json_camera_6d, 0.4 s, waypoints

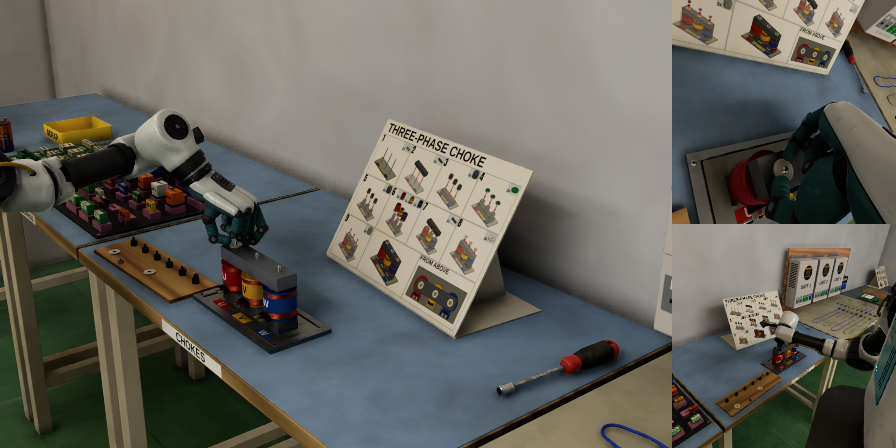R -167 40 1490, 1 94 35, 99 4 -14, 8, tips 17 30 107, 18 62 108, 6 45 63, -10 43 55, -22 42 51. Base. Camera 663, -1 -94 -35
{"arm": {"position": [-0.167, 0.040, 1.490], "rotation": [0.149, -0.350, 0.925, 0.989, 0.040, -0.144], "gripper": 0.008, "thumb": [0.017, 0.030, 0.107], "index": [0.018, 0.062, 0.108], "middle": [0.006, 0.045, 0.063], "ring": [-0.010, 0.043, 0.055], "little": [-0.022, 0.042, 0.051]}, "base": [0.000, 0.000, 0.000]}

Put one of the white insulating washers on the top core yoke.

{"arm": {"position": [-0.167, 0.043, 1.491], "rotation": [0.157, -0.353, 0.922, 0.988, 0.046, -0.150], "gripper": 0.004, "thumb": [0.017, 0.031, 0.107], "index": [0.018, 0.060, 0.107], "middle": [0.006, 0.045, 0.063], "ring": [-0.010, 0.044, 0.055], "little": [-0.021, 0.041, 0.051]}, "base": [0.000, -0.001, 0.000]}
